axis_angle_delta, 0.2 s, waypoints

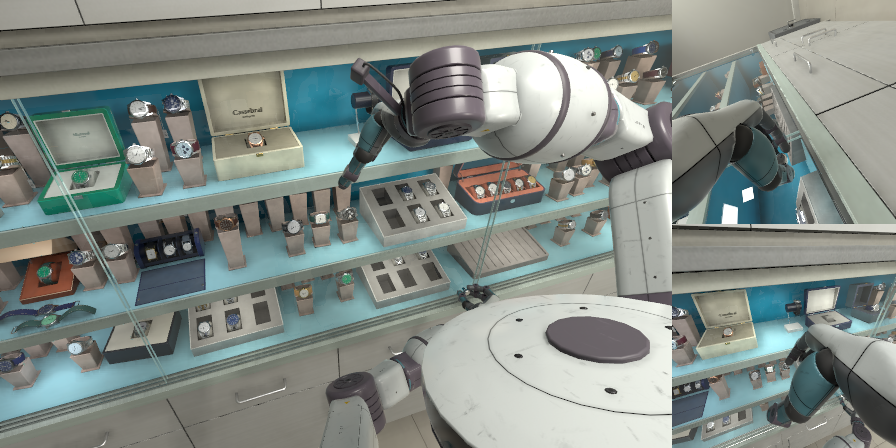R 568 17 1488, 37 43 -82, 83 -55 9, 53, tips 21 8 154, 21 108 155, 8 55 93. L 736 -463 831, 96 1 -27, -1 100 1, 19, tips 20 -33 153, 29 -75 152, 6 -70 151. Camera 13 215 1768, 79 -23 -57, -30 -95 -4

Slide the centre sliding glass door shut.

right position: 0.1 -0.1 0.0; gripper: 5.3; thumb: 0.0 0.0 0.0; index: 0.0 0.0 0.0; middle: 0.0 0.0 0.0
left position: 0.0 -0.1 0.0; rotation: 0.00 0.68 -0.73 0.1; gripper: 4.3; thumb: 0.2 0.9 0.0; index: 0.0 -1.5 0.2; middle: 0.0 -2.1 0.3
